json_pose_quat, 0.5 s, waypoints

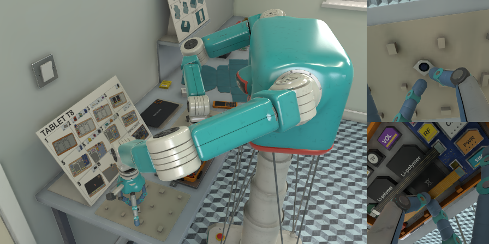R 289 33 45, 0 0 -100, -96 28 0, 0, tips 0 -5 123, 83 0 119, 0 7 123, -78 0 121. L 465 289 38, -1 0 -100, 93 37 -1, 8, tips 0 11 123, 96 0 108, 0 -11 123, -96 0 108. Base. Camera 195 958 837, 13 -81 -57, -99 -15 -1
{"right": {"position": [0.289, 0.033, 0.045], "rotation": [0.002, -0.599, 0.801, 0.000], "gripper": 0.000, "thumb": [0.000, -0.005, 0.123], "index": [0.083, 0.000, 0.119], "middle": [0.000, 0.007, 0.123], "ring": [-0.078, 0.000, 0.121]}, "left": {"position": [0.465, 0.289, 0.038], "rotation": [0.002, -0.563, -0.826, 0.003], "gripper": 0.008, "thumb": [0.000, 0.011, 0.123], "index": [0.096, 0.000, 0.108], "middle": [0.000, -0.011, 0.123], "ring": [-0.096, 0.000, 0.108]}, "base": [0.000, 0.000, 0.000]}

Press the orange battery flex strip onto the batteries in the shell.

{"right": {"position": [0.289, 0.032, 0.035], "thumb": [0.000, 0.003, 0.118], "middle": [0.000, -0.005, 0.116]}, "left": {"position": [0.465, 0.289, 0.039], "gripper": 0.009, "index": [0.095, 0.000, 0.109], "ring": [-0.097, 0.000, 0.109]}}
